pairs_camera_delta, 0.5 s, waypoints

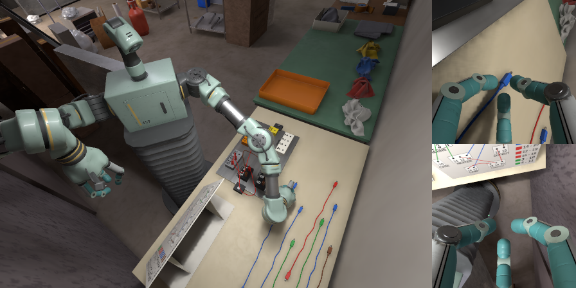R -304 112 555, 10 58 80, -96 27 -8, 23, tips 0 -20 147, 17 10 146, -17 9 146. L 352 209 928, 55 -22 80, 27 -87 -42, 18, tips 0 17 147, 15 -9 146, -14 -8 147. Base. Camera 947, -10 -59 -80

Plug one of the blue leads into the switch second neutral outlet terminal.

R: position x=+0 y=+0 z=+0 grip=+1 thumb thumb_x=+0 thumb_y=+0 thumb_z=+0 index index_x=+0 index_y=+0 index_z=+0 middle middle_x=+0 middle_y=+0 middle_z=+0 | L: position x=+37 y=-4 z=+24 rotation rx=-1.1 ry=-0.1 rz=+0.2 grip=+2 thumb thumb_x=+0 thumb_y=+1 thumb_z=+1 index index_x=+0 index_y=+0 index_z=+1 middle middle_x=+0 middle_y=+0 middle_z=+0 | base forward=+0 left=+0 turn_left=+0.0
